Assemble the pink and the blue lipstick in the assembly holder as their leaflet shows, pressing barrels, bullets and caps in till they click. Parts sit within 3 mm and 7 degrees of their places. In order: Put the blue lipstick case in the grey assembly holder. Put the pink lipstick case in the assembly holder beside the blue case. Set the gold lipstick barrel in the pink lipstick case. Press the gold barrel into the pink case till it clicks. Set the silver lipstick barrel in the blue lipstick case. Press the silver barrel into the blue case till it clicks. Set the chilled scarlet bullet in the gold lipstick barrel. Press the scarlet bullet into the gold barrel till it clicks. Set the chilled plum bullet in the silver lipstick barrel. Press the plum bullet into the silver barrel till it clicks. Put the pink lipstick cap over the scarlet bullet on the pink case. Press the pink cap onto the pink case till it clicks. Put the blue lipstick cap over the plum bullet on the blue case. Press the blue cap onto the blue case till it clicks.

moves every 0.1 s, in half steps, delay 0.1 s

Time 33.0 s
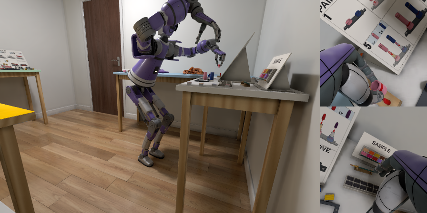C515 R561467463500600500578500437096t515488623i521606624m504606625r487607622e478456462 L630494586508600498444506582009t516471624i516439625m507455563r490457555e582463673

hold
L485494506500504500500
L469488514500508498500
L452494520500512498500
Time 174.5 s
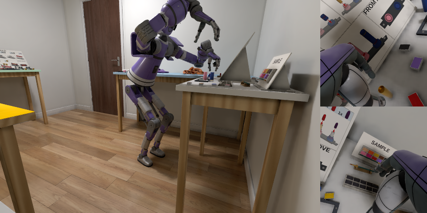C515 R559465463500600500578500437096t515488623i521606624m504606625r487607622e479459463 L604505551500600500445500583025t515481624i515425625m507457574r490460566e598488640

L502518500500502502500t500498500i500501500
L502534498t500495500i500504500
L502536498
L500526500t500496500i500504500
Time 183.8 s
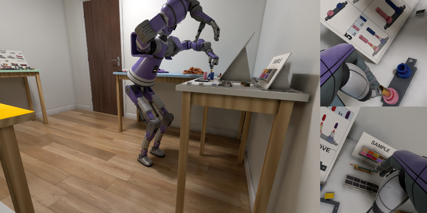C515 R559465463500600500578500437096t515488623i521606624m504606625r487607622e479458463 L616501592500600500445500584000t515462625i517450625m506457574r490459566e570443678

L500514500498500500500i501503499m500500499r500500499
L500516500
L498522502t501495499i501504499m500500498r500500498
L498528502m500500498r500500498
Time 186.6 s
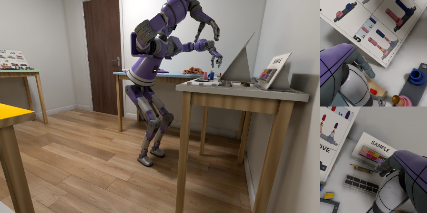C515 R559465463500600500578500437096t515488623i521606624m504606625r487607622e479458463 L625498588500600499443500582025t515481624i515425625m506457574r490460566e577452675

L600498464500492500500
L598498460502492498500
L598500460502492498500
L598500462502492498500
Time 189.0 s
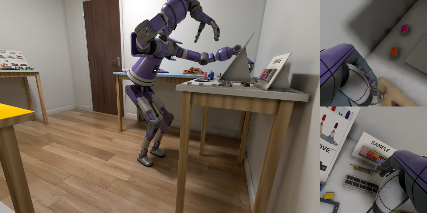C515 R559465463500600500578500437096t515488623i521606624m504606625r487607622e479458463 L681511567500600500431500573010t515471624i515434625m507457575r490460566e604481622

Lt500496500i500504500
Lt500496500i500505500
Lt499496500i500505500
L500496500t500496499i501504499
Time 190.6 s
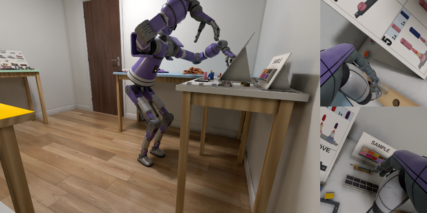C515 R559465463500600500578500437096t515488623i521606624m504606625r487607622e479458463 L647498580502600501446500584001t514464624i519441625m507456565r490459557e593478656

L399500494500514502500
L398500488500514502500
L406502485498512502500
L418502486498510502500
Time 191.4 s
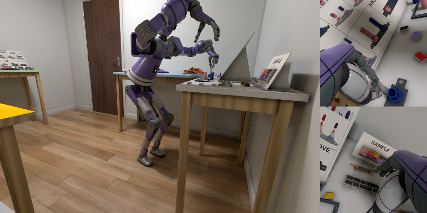C515 R559465463500600500578500437096t515488623i521606624m504606625r487607622e479458463 L610499577501600500460500592001t516464624i519441625m507455563r489457556e583461671

hold
hold
L502500482500500498500t503482493i500519492
L503502461498500496500t502483494i499517493
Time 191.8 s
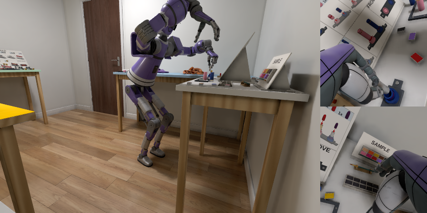C515 R559465463500600500578500437096t515488623i521606624m504606625r487607622e479458463 L608499577500600500460500592001t519464624i519441625m507455562r489457555e582460672

L508504447496500497500t502484495i500516494e543590440
L509506440495500495500t500485495i502514495
L507520441495500495500
L506536447497500494500
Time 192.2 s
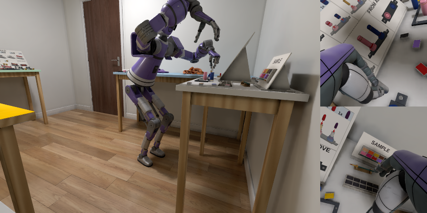C515 R559465463500600500578500437096t515488623i521606624m504606625r487607622e479459463 L610500565503600497461504592001t520464624i516441625m507455562r489457555e592481657

L504546465498500496500t499486495i502514495
L501546488
L498538498
L500526500t499486495
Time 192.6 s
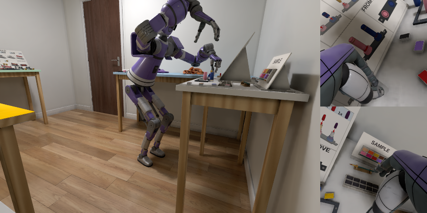C515 R559465463500600500578500437096t515488623i521606624m504606625r487607622e479459463 L611509559505600495461506592001t519464624i516440625m507455562r489457555e592486654

L500514500i502513495
hold
hold
Lt498487496
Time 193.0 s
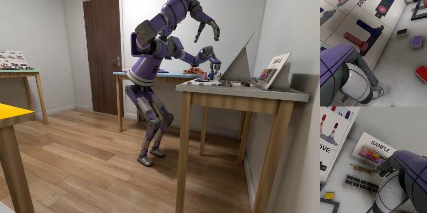C515 R559465463500600500578500437096t515488623i521606624m504606625r487607622e479459463 L610512559505600495461507592001t519464624i516440625m507455562r489457555e592487655

Lt499490497i502511497
Lt500497499i501504499
L502498498t501500500i500499500
Lt501501500i500499500
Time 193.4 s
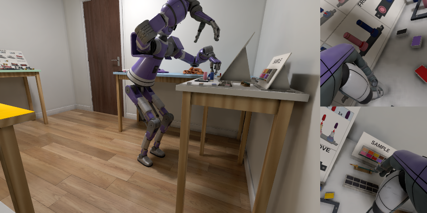C515 R559465463500600500578500437096t515488623i521606624m504606625r487607622e479459463 L610512559505600495461506592003t518465624i516439625m507455562r489457555e592487655

Lt501502500i500498500
Lt500502500
Lt499507500i499495500m500500502r500501502
L500498500t498509500i499493500m500503504r500501505
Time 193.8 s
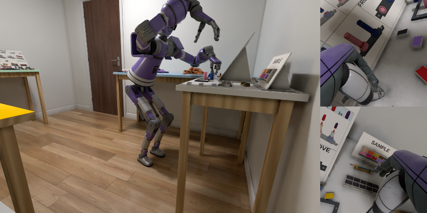C515 R559465463500600500578500437096t515488623i521606624m504606625r487607622e479459463 L611512558505600495461506592006t519467624i516437625m507455562r489457555e592487654

L500498500502500502500t498508500m500500505
L500500496507500505500t498504500m500500506r500501505
L499502490509500511500t498502500m500500506r501501505
Lm500500502r501501504
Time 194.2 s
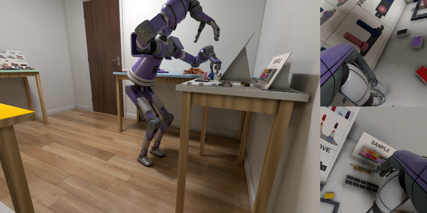C515 R559465463500600500578500437096t515488623i521606624m504606625r487607622e479459463 L610512558502600498461502592018t516476624i515430625m507457569r489458562e593489651

Lm500500502r500501503
Lm499500502r500501502
hold
Lt500497500i500503500m500499503
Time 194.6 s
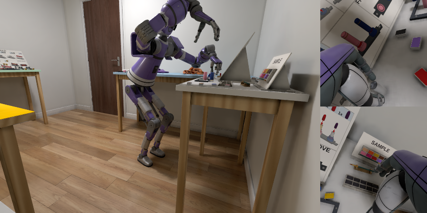C515 R559465463500600500578500437096t515488623i521606624m504606625r487607622e479459463 L610512558500600500460500592018t515477624i515430625m506457572r490460566e594489650

L500502500t500495500i500506500
L502502500502500502500t500495500
Lt500495500i501506500
L500500500500500500500t500496500i501506500
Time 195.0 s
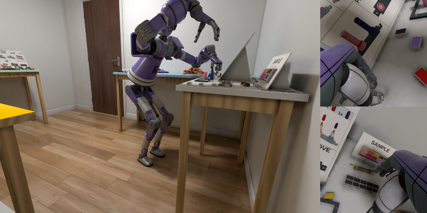C515 R559465463500600500578500437096t515488623i521606624m504606625r487607622e479459463 L610512557499600501461499592010t515471624i515436626m507456574r490460566e594489649

L500500500t500496500i501506500
Lt499496500i500506500
Lt499495500
Lt500493498i501508497m500500499r500500499
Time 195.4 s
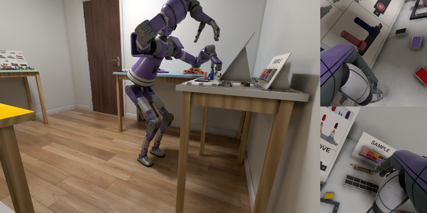C515 R559465463500600500578500437096t515488623i521606624m504606625r487607622e479459463 L611512557500600501460499592005t515468625i516441626m507456575r490460566e594489649

Lt502485495i503515494m500500497r500500497
Lt503479491i504521490
Lm500500497r500500497
L500498500t503478492i504521491m500500497r500500497
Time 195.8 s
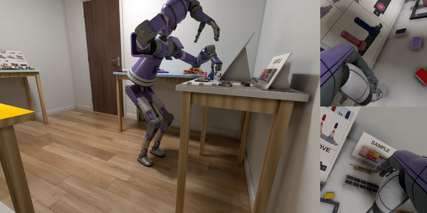C515 R559465463500600500578500437096t515488623i521606624m504606625r487607622e479459463 L611512557500600501460499592003t515467624i516443625m507456572r490460563e594489649

L500482500m500500497
L500464500m500500497r500500497
L499448506
L498442516m500500497r500499497
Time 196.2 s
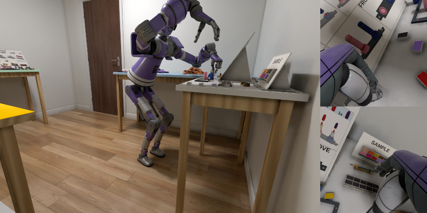C515 R559465463500600500578500437096t515488623i521606624m504606625r487607622e479459463 L610505558500600501460499592003t515467624i516442625m507456568r490460559e595487648

L495456545
L492478569m500500497r500499498
L493494573
L494502563m500500497r500499499
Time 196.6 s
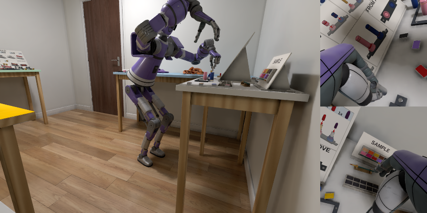C515 R559465463500600500578500437096t515488623i521606624m504606625r487607622e479459463 L609499571500600501460499592003t515467624i516442625m507456565r490459557e590476662

L497512539
L498518520
L499514510
hold
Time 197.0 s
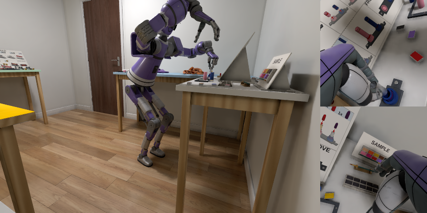C515 R559465463500600500578500437096t515488623i521606624m504606625r487607622e479459463 L609502576500600501461499592003t515467624i516442625m507456563r490458556e583463671

hold
hold
L500504500498500498500
L498510500498500496500
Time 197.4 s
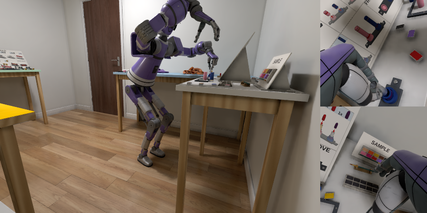C515 R559465463500600500578500437096t515488623i521606624m504606625r487607622e479459463 L609502576500600500461500592003t515467624i516442625m507456563r490458556e583463671

L498512500498500496500
L500512500
L500512500
L500510500
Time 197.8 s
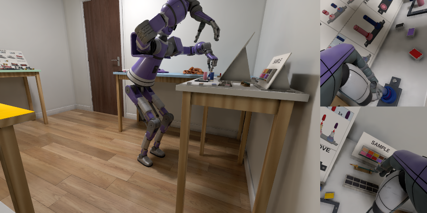C515 R559465463500600500578500437096t515488623i521606624m504606625r487607622e479459463 L609505576502600499461502592003t515467624i516442625m507456563r490458556e582459672

L500508500
L500508500
L500510500
L500510500
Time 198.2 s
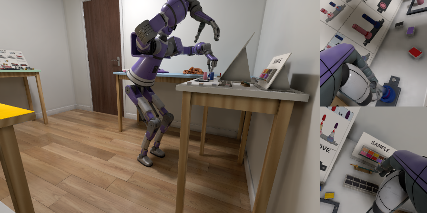C515 R559465463500600500578500437096t515488623i521606624m504606625r487607622e479459463 L609506576502600499461502592002t515467624i516442625m507456563r490458556e582459672

hold
hold
hold
L500502500t502489497i502511496
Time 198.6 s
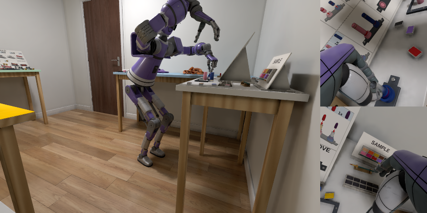C515 R559465463500600500578500437096t515488623i521606624m504606625r487607622e479459463 L609507576502600499461502592002t515467624i516442625m507456563r490458556e582459672

L500500500t500501500i500501500
L500498500i500499500
Lt500501500i500499500
Lt500501500i500498500
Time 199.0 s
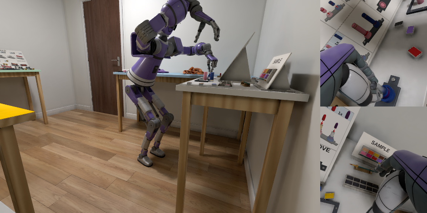C515 R559465463500600500578500437096t515488623i521606624m504606625r487607622e479459463 L609507576502600499461502592006t515469624i516440626m507456563r490458556e582459672

Lt500502500i499498500
Lt500506500i499493500m500500503r500501504
L500496500t500504500m500501504r500501505
L502476500500500502500t500502500m500501508r500501505
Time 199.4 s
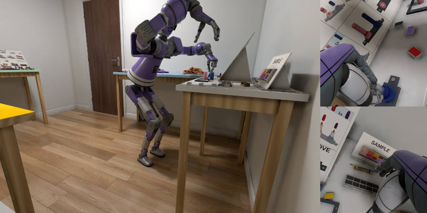C515 R559465463500600500578500437096t515488623i521606624m504606625r487607622e479459463 L609506576502600499461502592013t515473624i515434626m507456565r490459559e582459672

L504460500502500504500m499500505r500501505
L502470500m499500503r500501505
L500490500m500500502
Lm500500502
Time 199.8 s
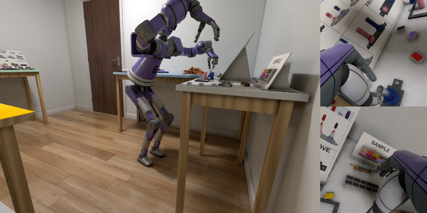C515 R559465463500600500578500437096t515488623i521606624m504606625r487607622e479459463 L609501576500600500461500592014t515473624i515433626m506457570r490460565e583463671

Lm500500502
Lt500497500i500504500m500500503
Lt500495500i500506500
Li500507500
Lt500496500i501507500
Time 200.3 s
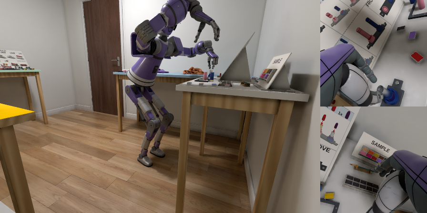C515 R559465463500600500578500437096t515488623i521606624m504606625r487607622e479459463 L609501576500600500461500592007t515469624i515438626m506457574r490460566e583463671

Lt500496500i501507500
Lt500496500i501507500
Lt500496500i501507499
Lt500496500
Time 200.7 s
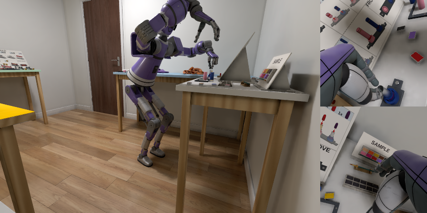C515 R559465463500600500578500437096t515488623i521606624m504606625r487607622e479459463 L609501576500600500461500592000t515465624i517446626m506457574r490460566e583463671

Lt500496500
L502504500t500495500i500501500
L502510500t500495500
L500516500500500502500t500498500
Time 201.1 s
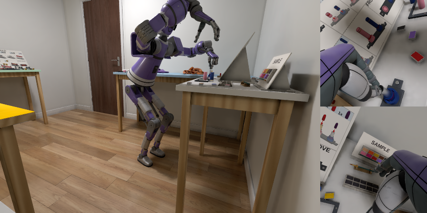C515 R559465463500600500578500437096t515488623i521606624m504606625r487607622e479459463 L609502576500600500461500592000t515461625i517448626m506457574r490460566e583463671

L500518500t500494498i501507498m500500498r500500499
L498522502t501493498i501508498m500500497r500500497
L498526502m500500497
L498532502m500500497r500500497
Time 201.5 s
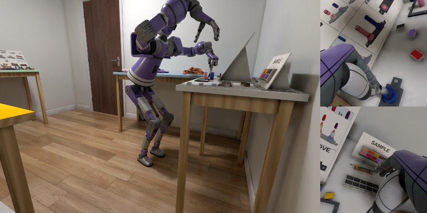C515 R559465463500600500578500437096t515488623i521606624m504606625r487607622e479459463 L609504577500600500460500592000t514459624i517449625m506457572r490460564e583462671

L498532502m500500497r500500497
Lm500500497
Lm500500497r500499498
L502522502m500499498
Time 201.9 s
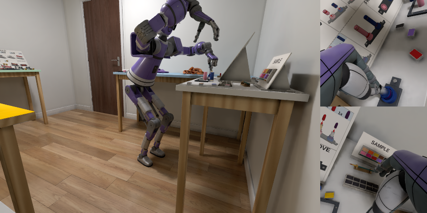C515 R559465463500600500578500437096t515488623i521606624m504606625r487607622e479459463 L609504577501600499460501592000t514458624i517448626m506457568r490460560e582460672

L502512500r500499499
L502508500
L502504500
L500502500
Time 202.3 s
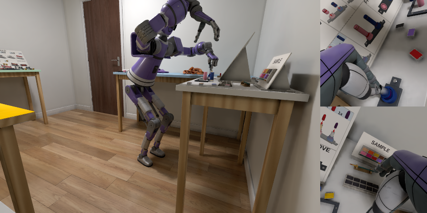C515 R559465463500600500578500437096t515488623i521606624m504606625r487607622e479459463 L609504577499600500461500592000t514459624i517448626m506456567r490459559e583462671

hold
hold
hold
L500500500t501497498i501505498
Lt501506500i500494501m500501503r500501503
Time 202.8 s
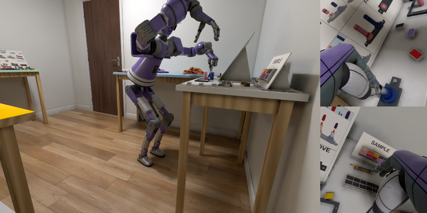C515 R559465463500600500578500437096t515488623i521606624m504606625r487607622e479459463 L609504577499600500461500592000t514459625i517449626m506456567r490459559e583462671

L500498500t501516500i499483500m500500506r500501505
L502494500t500519500i498479500m500500507r500501506
L510484503500508500500t500514500i498482499
L521476507500516500500i499492500
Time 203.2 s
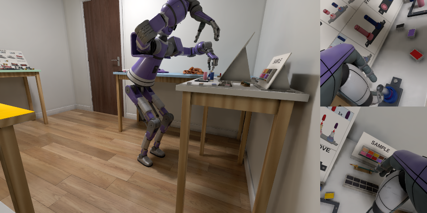C515 R559465463500600500578500437096t515488623i521606624m504606625r487607622e479459463 L609503577499600500461499592017t515475624i515431626m506456573r490460565e583462671

L541478519500524500500i500498500
L558486527500530500500i500501500
L570494530500532500500
L575502533500534500500
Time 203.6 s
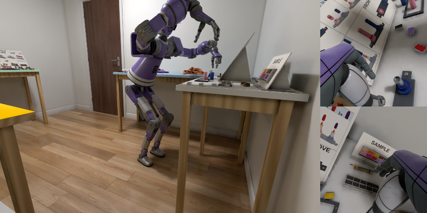C515 R559465463500600500578500437096t515488623i521606624m504606625r487607622e479459463 L622498582499600500483500598023t515479624i515427625m506456574r490460566e586469668

L568514532500534500500
L560524527502532498500
L540532517502526498500
L521536509502520498500
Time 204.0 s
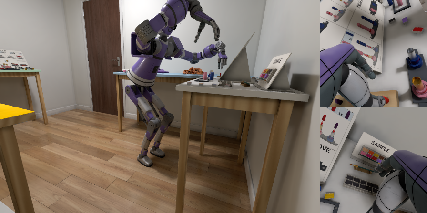C515 R559465463500600500578500437096t515488623i521606624m504606625r487607622e479459463 L634503587499600500506500600023t515479624i515427625m506456574r490460566e591479660

L509524505502512500500
hold
hold
L500500500
L502504500500500498500t500497500i500503500
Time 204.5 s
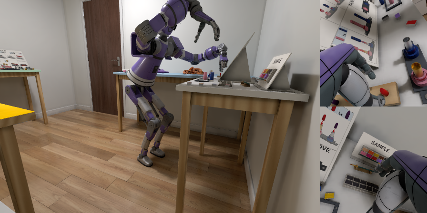C515 R559465463500600500578500437096t515488623i521606624m504606625r487607622e479459463 L635506588499600501511500599023t515479624i515427625m506456574r490460566e591481658

L502520500t500495500i500505500
L500534502500500498500t500495500i500505500
L500536502t500495500i500505500
L500530500t500496500i500505500
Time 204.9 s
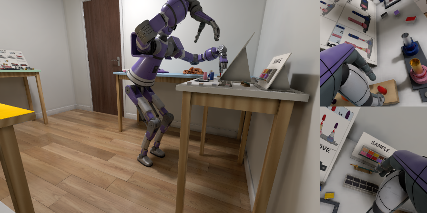C515 R559465463500600500578500437096t515488623i521606624m504606625r487607622e479459463 L636510588500600500511500599016t515475624i515431625m506456574r490460566e590482659

L500518500t500496500i500505500
Lt500496500i500505500
Lt500496500i501505500
Lt500496500i501506500
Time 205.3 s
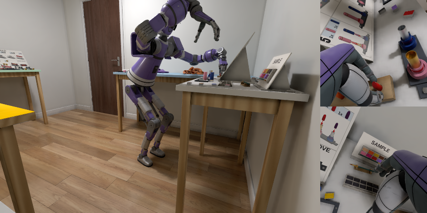C515 R559465463500600500578500437096t515488623i521606624m504606625r487607622e479459463 L636514588501600500511500599008t515470624i515437626m506456574r490460566e590483660

Lt500496500i501505500
Lt499495500i500505500
Lt500499500i500502500
Lt501496499i501506498m500500499r500500499
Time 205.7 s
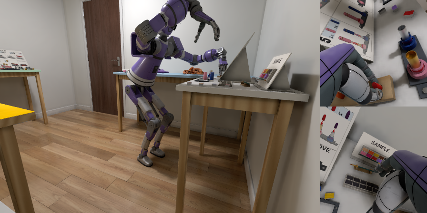C515 R559465463500600500578500437096t515488623i521606624m504606625r487607622e479459463 L636514588501600500511500599002t515466625i516442626m506456574r490460566e590483660

Lt501491497i502510496m500500497r500500497
L500498500500498500500t501488496i502512495
L500482500500488500500m500500497r500500497e497482510
L500466500500476500500t501488496i502512496m500500497r500500497
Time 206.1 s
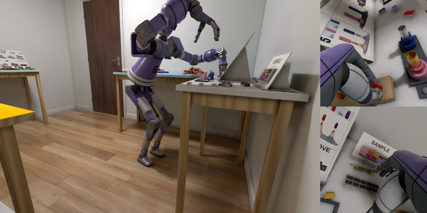C515 R559465463500600500578500437096t515488623i521606624m504606625r487607622e479459463 L636514588501600500511500599001t515465624i516444625m506456572r490460563e589482660

L498456498500468500500m500500497r500500497
L494454501500466500500m500500497r500500497
L490454501498466500500
L486454504498466500500m500500497r500499497
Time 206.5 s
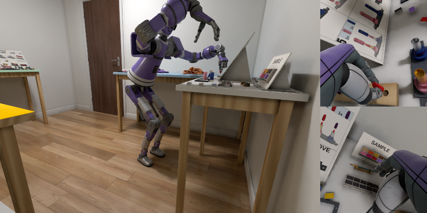C515 R559465463500600500578500437096t515488623i521606624m504606625r487607622e479459463 L635504588500600501486499599000t515465624i517443626m507456568r490460559e587473666

L480458504500466500500
L472464505500466500500m500500497
L465476506500468500500m500500497r500499499
L457486507498466500500
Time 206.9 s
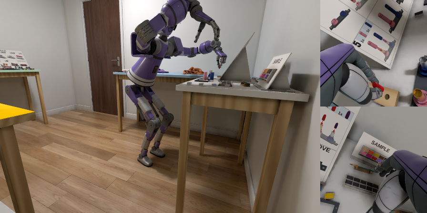C515 R559465463500600500578500437096t515488623i521606624m504606625r487607622e479459463 L630496589501600501461499592000t515465624i517443626m507456564r490459557e579451673

L455494508498466500500
L455500510500466502500m500499500r499499499
L457504509500468502500
L461506507498472500500
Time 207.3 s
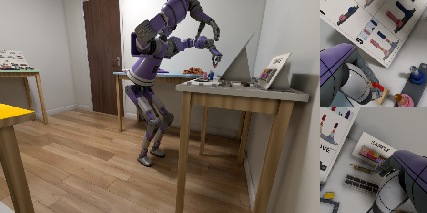C515 R559465463500600500578500437096t515488623i521606624m504606625r487607622e479459463 L621495591500600501442500581000t515465624i517443626m507456563r490458556e571438675

L478504503498484500500
L492502501
hold
hold
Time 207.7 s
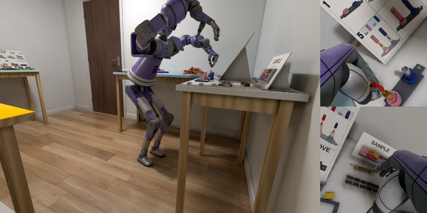C515 R559465463500600500578500437096t515488623i521606624m504606625r487607622e479459463 L616496592500600500431500573001t515465624i517443626m507455563r489457555e566432676

L502512502502500498500
L502524502501498496500
L502524502
L500518502t502489497
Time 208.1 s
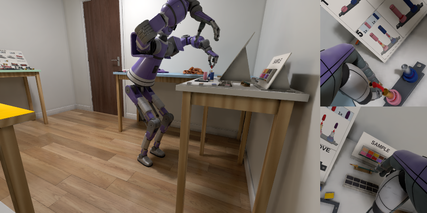C515 R559465463500600500578500437096t515488623i521606624m504606625r487607622e479459463 L616499592502600501431501572001t515465624i517443626m507455563r489457555e567432675

L500514500
L500512500
L500512500
L500510500
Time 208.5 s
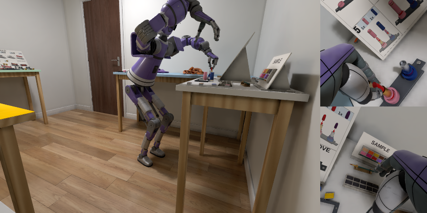C515 R559465463500600500578500437096t515488623i521606624m504606625r487607622e479459463 L616502592502600501431501572001t516465624i517444626m507455563r489457555e568433675

L500506500
hold
hold
hold
